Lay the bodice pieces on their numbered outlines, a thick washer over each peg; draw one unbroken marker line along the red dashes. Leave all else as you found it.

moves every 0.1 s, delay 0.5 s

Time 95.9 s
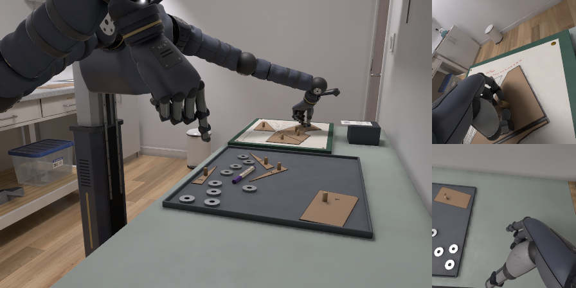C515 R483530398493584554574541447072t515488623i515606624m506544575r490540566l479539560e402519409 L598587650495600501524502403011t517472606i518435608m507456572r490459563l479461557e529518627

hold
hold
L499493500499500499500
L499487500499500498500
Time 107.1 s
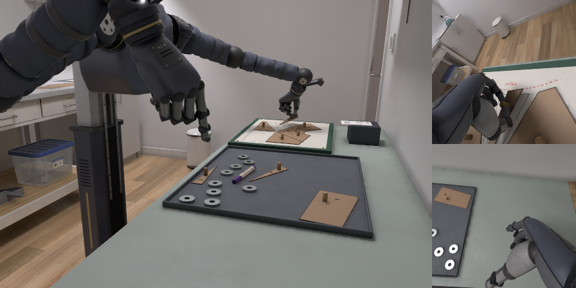C515 R483530398493584554574541447072t515488623i515606624m506544575r490540566l479539560e402518409 L587582664500600500535500406002t517467606i518443608m506456571r491460563l479460557e518513645

L500506498500502504500
L501507498
L500505500e503499498
hold
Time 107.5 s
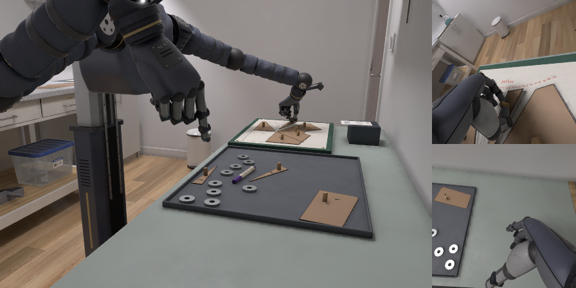C515 R483530398493584554574541447072t515488623i515606624m506544575r490540566l479539560e402518409 L587584664500600500535500406002t517467606i518443608m506456571r491460563l479460557e518514644

L500500500
hold
hold
L500500500i500501500
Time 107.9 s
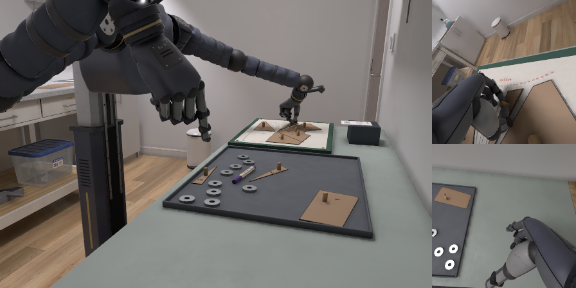C515 R483530398493584554574541447072t515488623i515606624m506544575r490540566l479539560e402519409 L587587664496600500533501406002t517467606i518443608m506456571r491460563l479460557e520515642

hold
Lt500501500i500499500
Lt500503501i500498500
Lt500504500i500496499
Lt500505501i499495500
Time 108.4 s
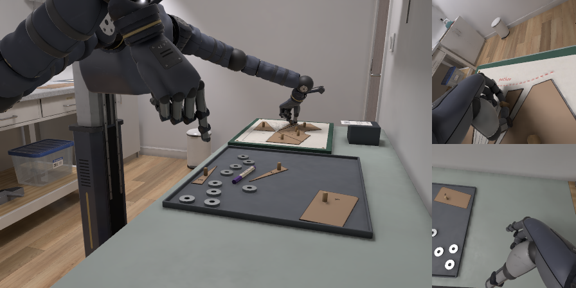C515 R483530398493584554574541447072t515488623i515606624m506544575r490540566l479539560e402519409 L587587664496600500533501406002t517467606i518443608m506456571r491460563l479460557e520514642

Lt500502500i499493500m500500501r500500501l500500501
Li499495500m500500502r500500502
Lt500499499l500500502
Lm500500502
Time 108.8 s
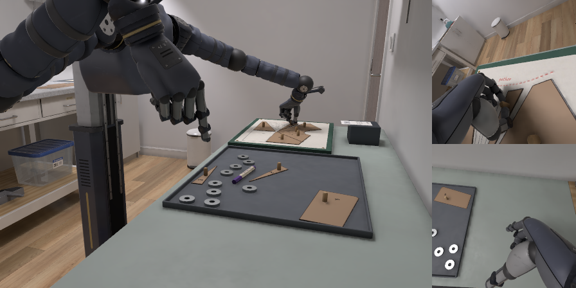C515 R483530398493584554574541447072t515488623i515606624m506544575r490540566l479539560e402519409 L587587664496600500533501406005t517469607i518442608m506456571r491460563l479460557e520514642

hold
hold
L500501500
hold
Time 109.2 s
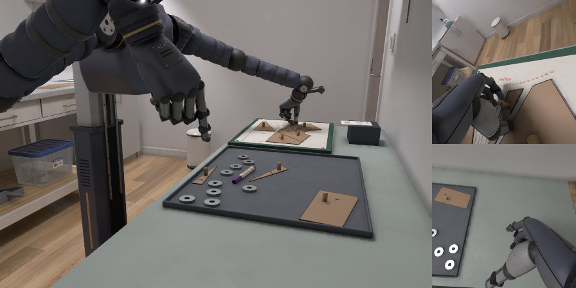C515 R483530398493584554574541447072t515488623i515606624m506544575r490540566l479539560e402519409 L587587664496600500533501406012t517472607i517434608m506456573r491460565l479461559e520514642

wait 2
L499493500499500499500
L499486499500501498500
L500482496500503498500
L501483490500505498500
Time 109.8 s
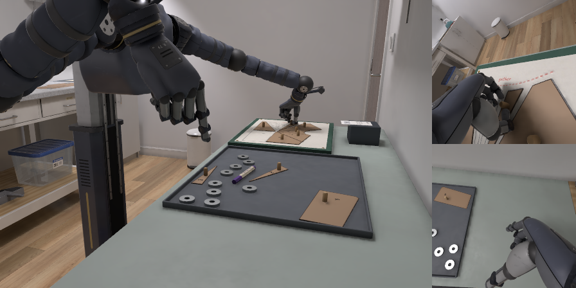C515 R483530398493584554574541447072t515488623i515606624m506544575r490540566l479539560e402519409 L587588664496600500533501406011t517472606i517434608m506457574r491460565l479461559e520515642

L502490482500509498500
L502497473500513499500
L502500467500517500500
L501500465500519500500
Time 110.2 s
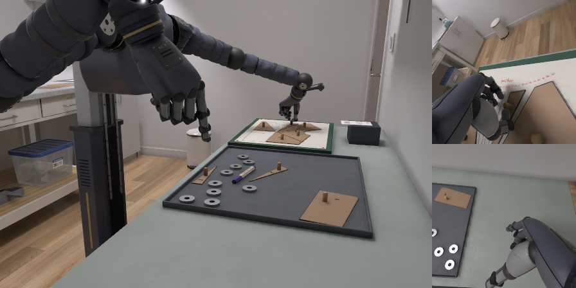C515 R483530398493584554574541447072t515488623i515606624m506544575r490540566l479539560e402519409 L587583663498600500531500405011t517472606i517434608m506457574r491460565l479461559e518512645

L500500464499519500500
L500500464499519500500
L498500464500518500500
L497500464500518500500
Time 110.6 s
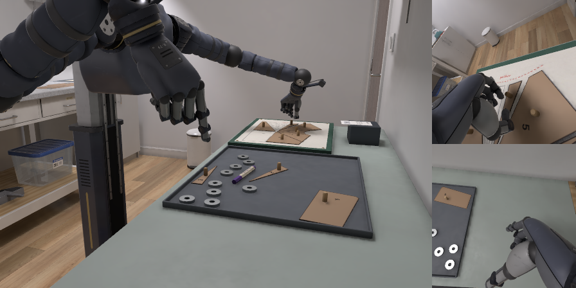C515 R483530398493584554574541447072t515488623i515606624m506544575r490540566l479539560e402519409 L588580652500600500512500401011t517472606i517434608m506457574r491460565l479461559e516510648

L496500464500519500500e501497500
L495500464500519500500
L494500464499519500500
L492501464499519501500
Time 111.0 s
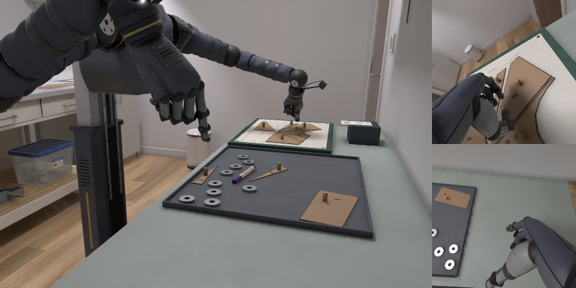C515 R483530398493584554574541447072t515488623i515606624m506544575r490540566l479539560e402519409 L587580636500600500484500401011t517472606i517434608m506457574r491460565l479461559e515510649

L491500465500519500500
L490500465500519500500
L489500465500519500500
L489500465500519500500
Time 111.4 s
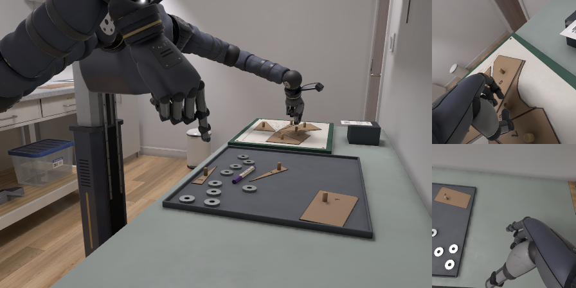C515 R483530398493584554574541447072t515488623i515606624m506544575r490540566l479539560e402518409 L585580620500600500456500410011t517472606i517434608m506457574r491460565l479461559e515510649

L487500465499518500500
L486500465499518500500
L485500465500519500500e504501496
L484500465500519500500
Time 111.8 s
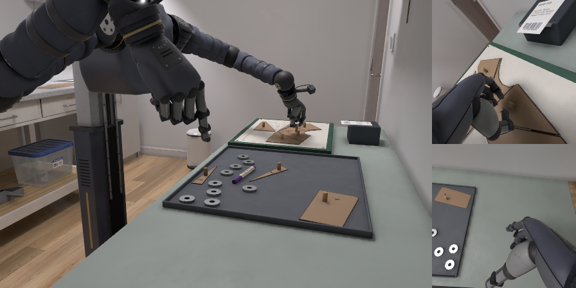C515 R483530398493584554574541447072t515488623i515606624m506544575r490540566l479539560e402518409 L580580604500600500432500427011t517472606i517434608m506457574r491460565l479461559e515511648

L483499466500519500500
L481500466500519500500
L480500466499519500500
L480500466499519500500
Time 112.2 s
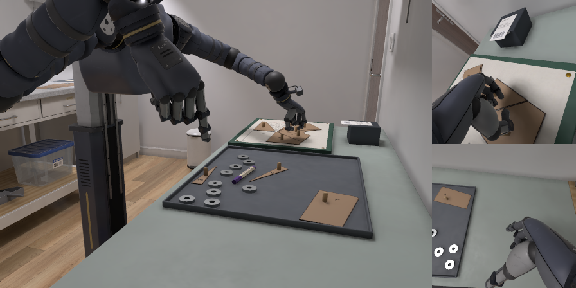C515 R483530398493584554574541447072t515488623i515606624m506544575r490540566l479539560e402518409 L574580589500600500414500449011t517472606i517434608m506457574r491460565l479461559e516513646

L479500466500519501500e507504491
L477500465500519500500e508504489
L476500465500518500500
L475500466500518500500
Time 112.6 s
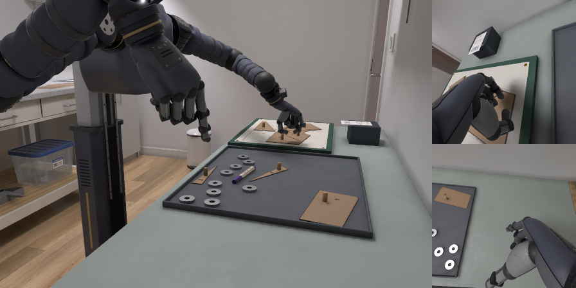C515 R483530398493584554574541447072t515488623i515606624m506544575r490540566l479539560e402518409 L566580574501600500403500476011t517472606i517434608m506457574r491460565l479461559e518515644

L474500467500519500500
L473500467500519500500
L472500467499519501500
L470500466499519501500e509507483
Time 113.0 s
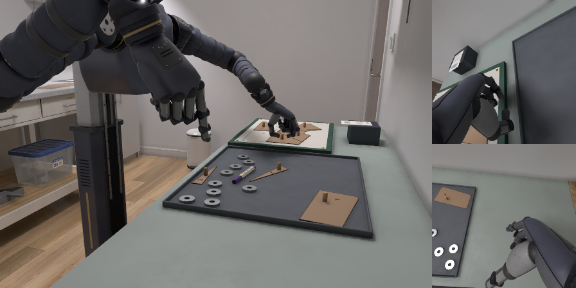C515 R483530398493584554574541447072t515488623i515606624m506544575r490540566l479539560e402518409 L556580559500600500400500504011t517472606i517434608m506457574r491460565l479461559e521518639

L469500466500519500500e510507480
L469499466500519500500e509509478
L467500467500519500500e508510476
L466500467500519500500e508510474
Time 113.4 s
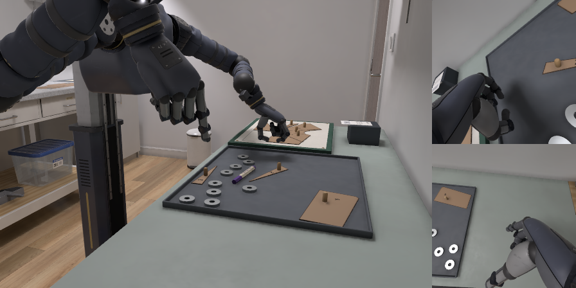C515 R483530398493584554574541447072t515488623i515606624m506544575r490540566l479539560e402518409 L544580544500600500405500532011t517472606i517434608m506457574r491460565l479461559e524522633

L465499467499518500500e508510472
L464500467499518500500
L463500467500519500500
L462500468500519501500
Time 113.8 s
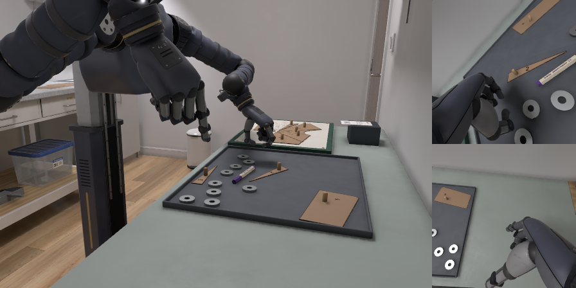C515 R483530398493584554574541447072t515488623i515606624m506544575r490540566l479539560e402518409 L529580529500600500419500558011t517472606i517434608m506457574r491460565l479461559e528526623

L461500468500519501500e504507463
L461500469500518500500e503505461
L466502473500515500500e501505466
L473506479499512500500
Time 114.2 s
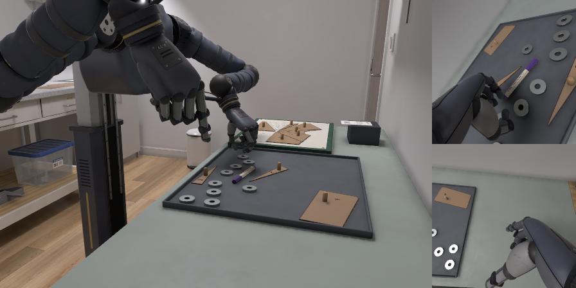C515 R483530398493584554574541447072t515488623i515606624m506544575r490540566l479539560e402519409 L514580515501600500439501579011t517472606i517434608m506457574r491460565l479461559e530531609

L483510488499508500500
L492510495
L498507499500501501500
hold
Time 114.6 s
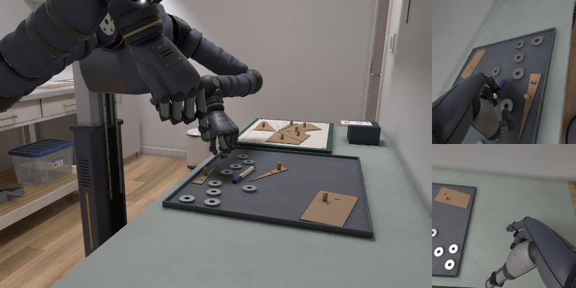C515 R483530398493584554574541446072t515488623i515606624m506544575r490540566l479539560e402518409 L497580502500600500461500592011t517472606i517434608m506457574r491460565l479461559e531534593

L500500500500500500500
hold
L500501500
L500506500
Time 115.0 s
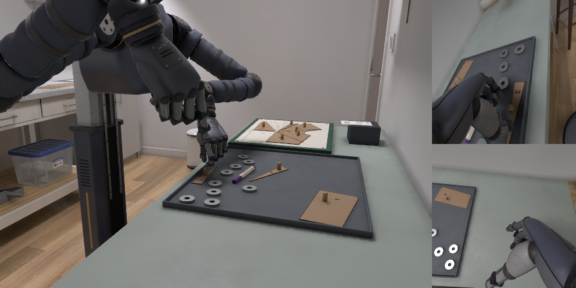C515 R483530398493584554574541447072t515488623i515606624m506544575r490540566l479539560e402518409 L492584498500600500469500595011t517472606i517434608m506457574r491460565l479461559e530536589

L500512500
L501515500
L501514500
L500508501
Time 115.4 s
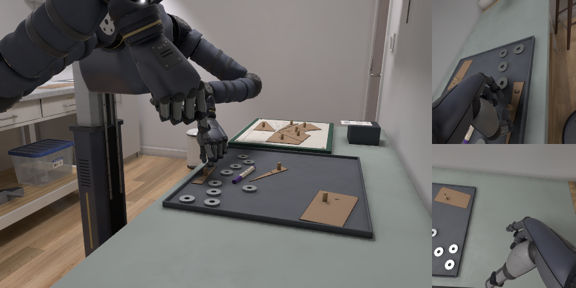C515 R483530398493584554574541447072t515488623i515606624m506544575r490540566l479539560e402518409 L492585498500600500469500595011t517472606i517434608m506457574r491460565l479461559e530536589

hold
L500500500
Lt500496500i500505500
Lt500495500i501505500
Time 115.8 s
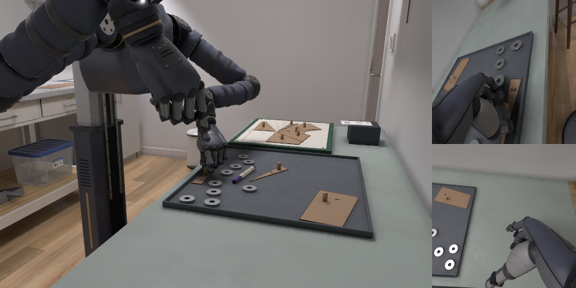C515 R483530398493584554574541447072t515488623i515606624m506544575r490540566l479539560e402518409 L492590498500600500469500595011t517472606i517434608m506457574r491460565l479461559e528539590

Li501506499
Li501506499
Lt500499500i500505500
Lt500498500i500505500
Lt500501499i500501499
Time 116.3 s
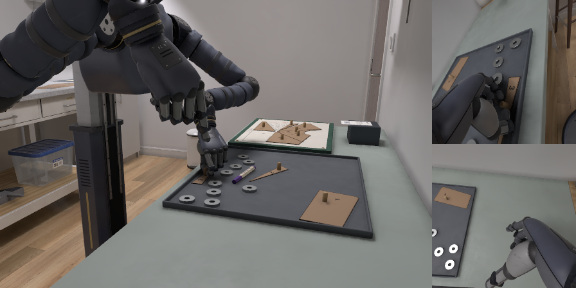C515 R483530398493584554574541447072t515488623i515606624m506544575r490540566l479539560e402518409 L492591498500600500469500595008t517470606i518436608m506457574r491460565l479461559e528539590

Li500500499m500500498r500500499l500500499
Ll500500498
Lt500498500i500502500m500500498r499500498
hold
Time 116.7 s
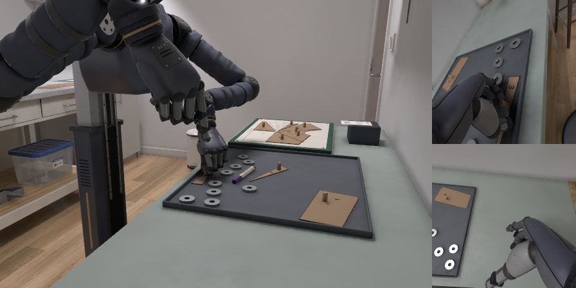C515 R483530398493584554574541447072t515488623i515606624m506544575r490540566l479539560e402518409 L492591498500600500469500595002t517467607i518443608m506457574r491460565l479461559e528539590

Lm500500499
hold
L500499500
L500494500
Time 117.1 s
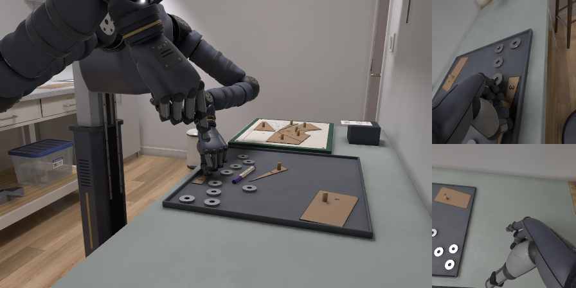C515 R483530398493584554574541447072t515488623i515606624m506544575r490540566l479539560e402518409 L492591498500600500469500595003t517468606i518443608m506456572r490460564l478460558e528539590

L500486500
L500474500e510487495
L500465501
L503465502500499500500
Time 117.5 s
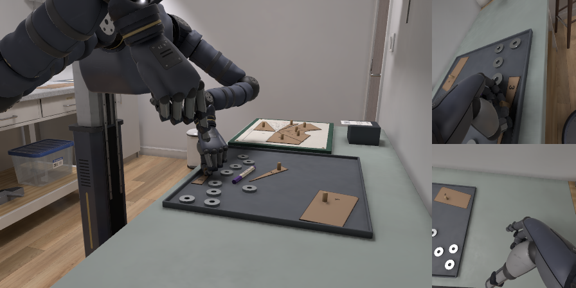C515 R483530398493584554574541447072t515488623i515606624m506544575r490540566l479539560e402518409 L492591498500600500469500595002t517467606i518443608m506456571r490460563l478460558e528539590

L506472504500497500500
L515483510501494500500
L525493517501490500500
L534498523500485500500e502492531
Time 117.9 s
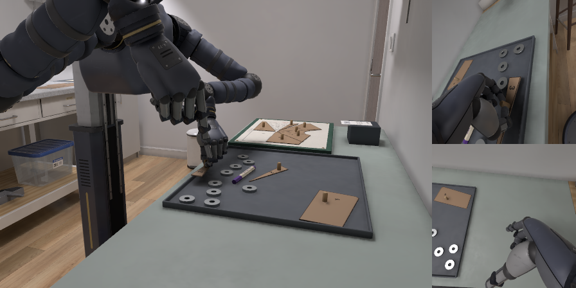C515 R483530398493584554574541447072t515488623i515606624m506544575r490540566l479539560e402519409 L492580498500600499469501595002t517467606i518443608m506456571r490460563l478460558e531534589

L539500528500482500500e501491536
L540500530500482500500
L539500530500482500500
L537500530500481500500
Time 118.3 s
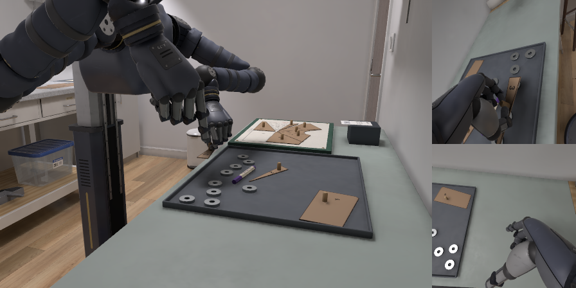C515 R483530398493584554574541447072t515488623i515606624m506544575r490540566l479539560e402518409 L499572502500600500460500592002t517467606i518443608m506456571r490460563l478460558e533530593

L536500530500481500500
L535500530500482500500e494490527
L534500530500482500500e494489525
L533500531501481499500e493491523
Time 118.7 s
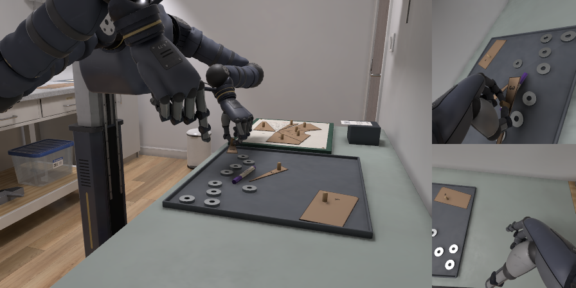C515 R483530398493584554574541447072t515488623i515606624m506544575r490540566l479539560e402519409 L516572515500600500437500577002t517467606i518443608m506456571r490460563l478460558e533527609

L531500531501481499500e493492521
L530500531500482500500
L528500531500482500500
L527500531500481500500
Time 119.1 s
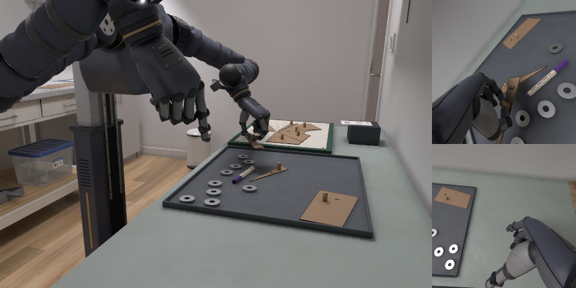C515 R483530398493584554574541447072t515488623i515606624m506544575r490540566l479539560e402519409 L532572528500600499417500557002t517467606i518443608m506456571r490460563l478460558e530523622

L526500532501481500500
L525500532501482500500
L524500531500482500500
L522500531500482500500e495491511
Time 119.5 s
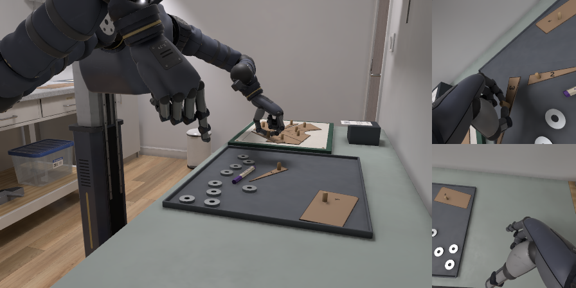C515 R483530398493584554574541447072t515488623i515606624m506544575r490540566l479539560e402518409 L545572541500600499405500531002t517467606i518443608m506456571r490460563l478460558e526520631

L521500532500481499500
L520500533500481499500
L519500533501482500500
L517500533501482500500
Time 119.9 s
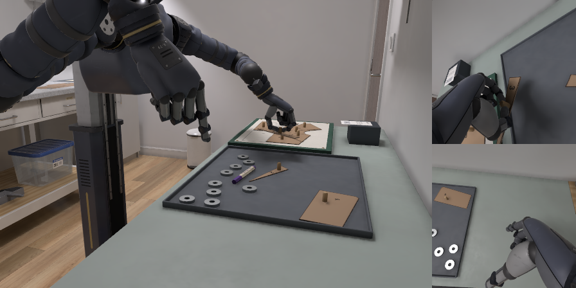C515 R483530398493584554574541447072t515488623i515606624m506544575r490540566l479539560e402518409 L557572555500600499400500503002t517467606i518443608m506456571r490460563l478460558e523517637

L515500532500481500500
L514500533500481500500
L514499533500482500500
L512500533500482500500e497493506
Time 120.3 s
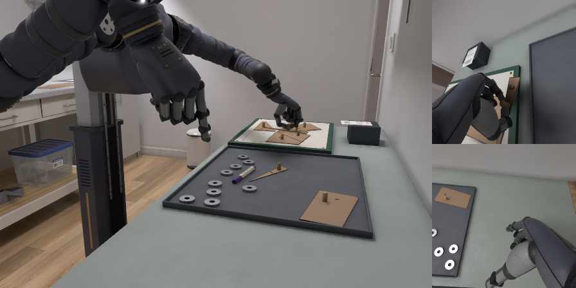C515 R483530398493584554574541447072t515488623i515606624m506544575r490540566l479539560e402518409 L566572569500600500403500475002t517467606i518443608m506456571r490460563l478460558e520514642

L511500534501482500500
L510500533501482500500
L508500534500481500500
L507500534500481500500
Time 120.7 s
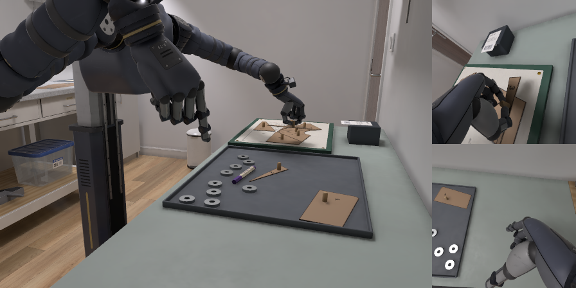C515 R483530398493584554574541447072t515488623i515606624m506544575r490540566l479539560e402518409 L572572584500600499414500449002t517467606i518443608m506456571r490460563l478460558e518513645

L506500534500482500500
L505499535500482500500
L503500535501482500500
L502500535501481500500
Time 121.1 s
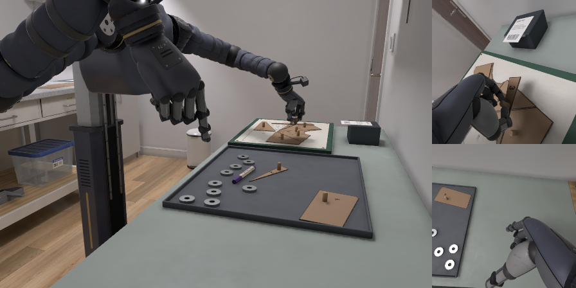C515 R483530398493584554574541447072t515488623i515606624m506544575r490540566l479539560e402519409 L577572599500600499432500427002t517467606i518443608m506456571r490460563l478460558e516510648

L501500534500481500500
L499500534500482500500
L498500535500482500500
L497500536500482500500e496492505
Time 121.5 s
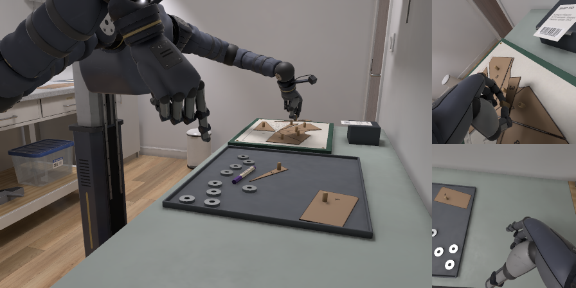C515 R483530398493584554574541447072t515488623i515606624m506544575r490540566l479539560e402519409 L579572614500600500455500411002t517467606i518443608m506456571r490460563l478460558e514509650

L496499536501482500500
L494499536501481500500
L493500535500481500500
L492500535500482500500
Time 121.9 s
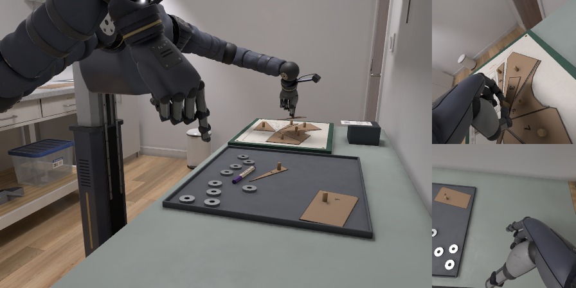C515 R483530398493584554574541447072t515488623i515606624m506544575r490540566l479539560e402519409 L579572629500600499482500402002t517467606i518443608m506456571r490460563l478460558e512507653

L491501534500483500500
L492505528500486500500
L494510520500490500500
L497520511500495501500
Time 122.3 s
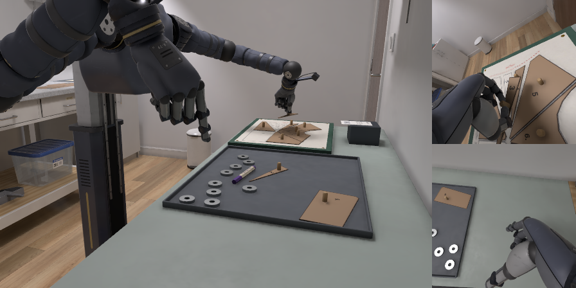C515 R483530398493584554574541447072t515488623i515606624m506544575r490540566l479539560e402518409 L577572645500600500510500401002t517467606i518443608m506456571r490460563l478460558e510505655

L499527504500498500500
L500524500
L500515500501500500500
L500507500
